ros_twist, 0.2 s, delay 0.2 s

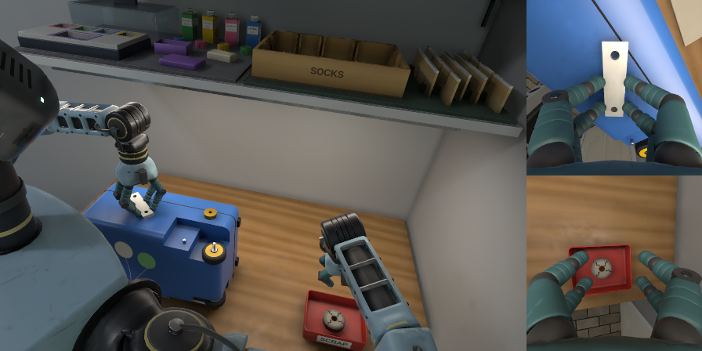R 520 -326 163, 42 -8 -90, 31 -92 23, 58, tips 19 -38 131, 19 37 131, -19 37 131, -19 -37 131. L 352 157 245, 0 0 -100, 95 -32 0, 20, tips 19 18 130, 19 -18 130, -19 -18 130, -19 18 130. Base. Camera -38 -393 774, 72 41 -56, 53 -84 8

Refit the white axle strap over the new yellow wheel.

right_twist: {linear: {x: 0.000, y: 0.000, z: 0.000}, angular: {x: 0.00, y: 0.00, z: 0.00}}
right_gripper: {position: 0.059}
right_thumb: {thumb_x: 0.000, thumb_y: 0.000, thumb_z: 0.000}
right_index: {index_x: 0.000, index_y: 0.000, index_z: 0.000}
right_middle: {middle_x: 0.000, middle_y: 0.000, middle_z: 0.000}
right_ring: {ring_x: 0.000, ring_y: 0.000, ring_z: 0.000}
left_twist: {linear: {x: 0.000, y: 0.001, z: 0.008}, angular: {x: 0.00, y: 0.00, z: 0.00}}
left_gripper: {position: 0.005}
left_thumb: {thumb_x: 0.000, thumb_y: 0.006, thumb_z: 0.001}
left_index: {index_x: 0.000, index_y: -0.005, index_z: 0.003}
left_middle: {middle_x: 0.000, middle_y: -0.005, middle_z: 0.003}
left_ring: {ring_x: 0.000, ring_y: 0.006, ring_z: 0.003}
cmd_vel: {linear: {x: 0.000, y: 0.000}, angular: {z: 0.00}}
